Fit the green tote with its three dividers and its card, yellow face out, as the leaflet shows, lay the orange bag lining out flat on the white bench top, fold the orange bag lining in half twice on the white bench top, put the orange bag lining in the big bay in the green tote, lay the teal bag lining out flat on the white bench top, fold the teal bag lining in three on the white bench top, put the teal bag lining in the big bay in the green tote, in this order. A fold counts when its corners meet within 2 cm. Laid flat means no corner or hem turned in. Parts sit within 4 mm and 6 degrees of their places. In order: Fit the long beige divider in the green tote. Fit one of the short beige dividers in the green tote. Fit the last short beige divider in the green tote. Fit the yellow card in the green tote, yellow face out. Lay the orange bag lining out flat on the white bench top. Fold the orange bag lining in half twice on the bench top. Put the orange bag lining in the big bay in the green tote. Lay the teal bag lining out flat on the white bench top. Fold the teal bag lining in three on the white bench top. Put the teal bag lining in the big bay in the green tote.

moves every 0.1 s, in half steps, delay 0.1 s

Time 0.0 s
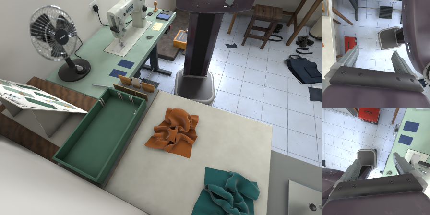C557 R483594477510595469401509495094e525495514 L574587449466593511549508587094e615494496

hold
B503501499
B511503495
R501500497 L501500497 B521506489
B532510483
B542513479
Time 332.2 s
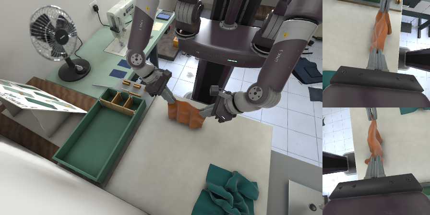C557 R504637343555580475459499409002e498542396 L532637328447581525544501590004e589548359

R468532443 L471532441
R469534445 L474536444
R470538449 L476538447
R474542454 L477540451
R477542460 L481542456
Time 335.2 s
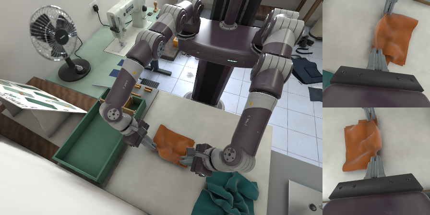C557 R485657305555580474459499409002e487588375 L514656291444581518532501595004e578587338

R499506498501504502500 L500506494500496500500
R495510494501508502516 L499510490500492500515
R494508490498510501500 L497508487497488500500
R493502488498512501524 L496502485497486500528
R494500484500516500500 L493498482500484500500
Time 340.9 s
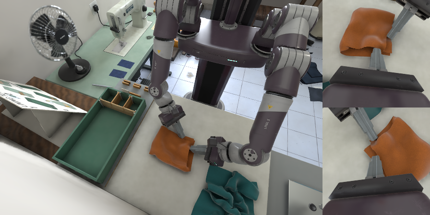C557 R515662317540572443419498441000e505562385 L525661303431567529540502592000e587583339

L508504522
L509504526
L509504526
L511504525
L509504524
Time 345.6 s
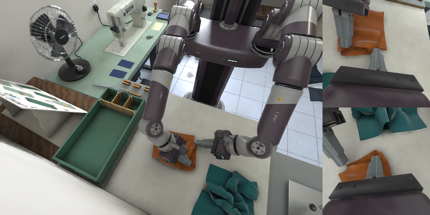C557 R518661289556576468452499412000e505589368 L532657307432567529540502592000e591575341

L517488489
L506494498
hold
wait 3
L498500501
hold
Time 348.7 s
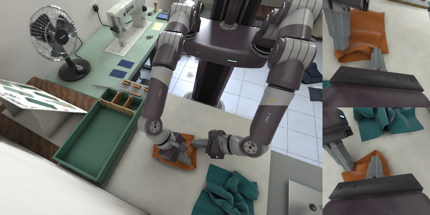C557 R517656290556576467450499413000e504578370 L526660309431567529540502592000e588577342

R483472577499542496500
R487482581499544496500
R494494580497544497500 L502504506
R504504580497540497500
R513512578497538497500
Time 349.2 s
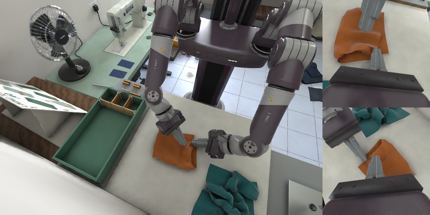C557 R514651310542573445421499438000e507556385 L527660310431567529540502592000e588577342

R518516571496536498500
R513514547500524500500
hold
R501502502500500500500
hold
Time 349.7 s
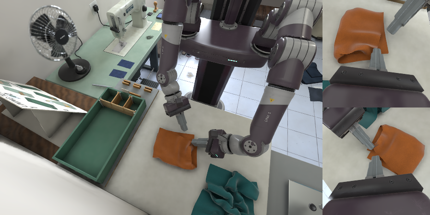C557 R517654321530572437410499456000e511554393 L527660310431567529540502592000e588577342

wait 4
R500498500
hold
hold
hold
R497510497503502500500
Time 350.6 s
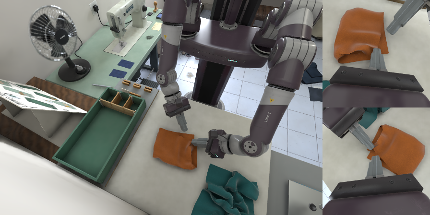C557 R517654321530571437410499456000e511554392 L527660310431567529540502592000e588577342

R494520492505504503500
R494524490505506503500
R495522491504506502500
R498518494
R500514500501500502500
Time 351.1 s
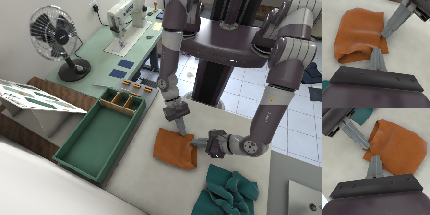C557 R516660319527574438409499459000e511558389 L527660310431567529540502592000e588577342

R501512502
R500512500
R500506494
R501502489
R500502482
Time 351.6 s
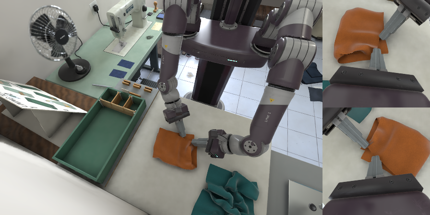C557 R516662318527574439409499459000e511560388 L527660310431567529540502592000e588577342

R500502482
R500502482
R501502483
hold
hold
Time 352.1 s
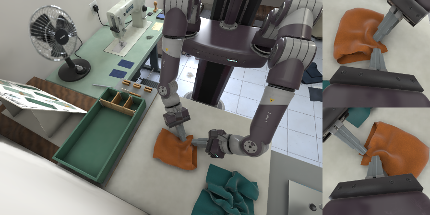C557 R516662313527575439409499459000e511561385 L527660310431567529540502592000e588577342

R500502500
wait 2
L504496502
L509488498
R501502502 L518482490
L528480484
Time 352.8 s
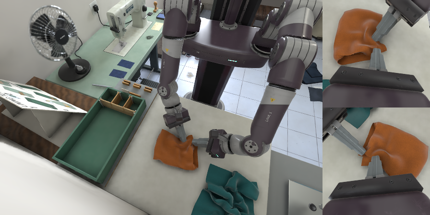C557 R516662313527574439409499459000e511561385 L528659310431567529540502592000e589576341

L534482482
L533484483
L519488489
hold
hold
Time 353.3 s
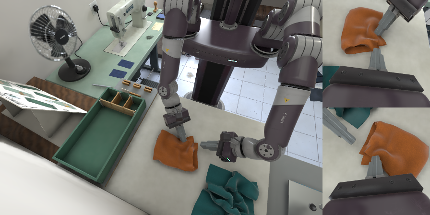C557 R516662313526574439409499459000e511561385 L534655305431567529540502592000e592574340

L500500503
R500500503
R501490504
R502478509 L501498502
R507472520
R513474534
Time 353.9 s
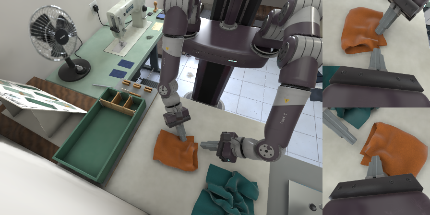C557 R516659314526575439409499459000e512558387 L534656305432567529540501591000e592574340

R518476543
R518480543
R512488529
hold
hold
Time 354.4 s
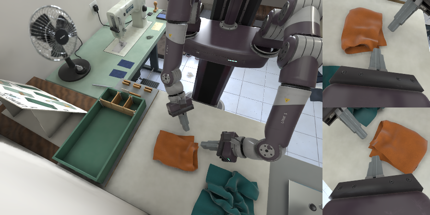C557 R519654322526574439409499459000e514553393 L535656306432567529540501591000e592575340

hold
R481496521499494498500 L490494522
R463494539499486498500 L478492542
R451494547499484498500 L470490549
R454496544500484497500 L469494544
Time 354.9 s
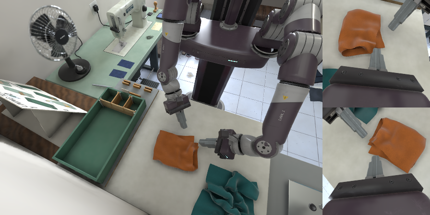C557 R515654327531574440411499453000e508551395 L532655311432567529540502592000e590571344

R469498529500490497500 L469504534
L468512524
L477520516
L488522510
L497524505
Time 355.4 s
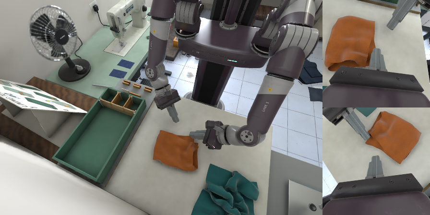C557 R509654332535573442414500449000e504551396 L524658317432567529540501592000e586572346

L501520502
L506512495
L511506491
L514506488
L512506487
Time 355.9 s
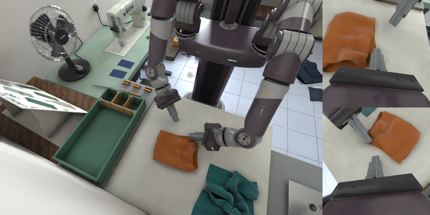C557 R509654332535573442414500449000e504551396 L525661316431566529540502591000e586575344

L511506485
L510506484
L507506484
L504506483
hold
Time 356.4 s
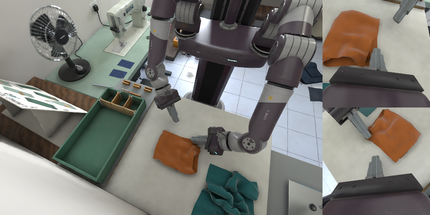C557 R509654332535573442414500449000e504551396 L527661312431566529540501591000e587577342

hold
hold
hold
R502504530492506496500e494502515
R504508557484512493500e490506529
R504512573479516491500
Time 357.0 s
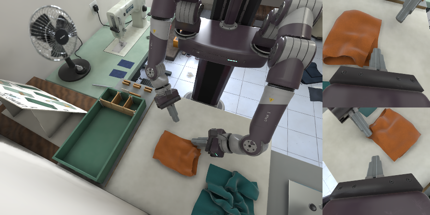C557 R510654336535571438413500451000e504552399 L527661311431566529540501591000e588577342

R504512573481516490500
R504514573481516490500
R503514568482514491500
R503508544489508493500
R504502517
